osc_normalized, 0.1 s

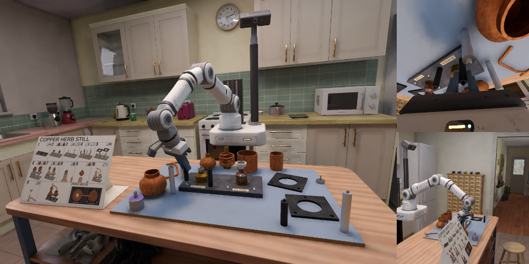R 658 -93 108, -38 21 -90, -48 -87 0, 18. Base. Camera 1360 196 402, -93 -30 -20, -29 95 -7

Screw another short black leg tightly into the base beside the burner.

[-0.004, 0.004, -0.018, 0.000, 0.000, 0.000, 0.81, 0.000, 0.000, 0.000]
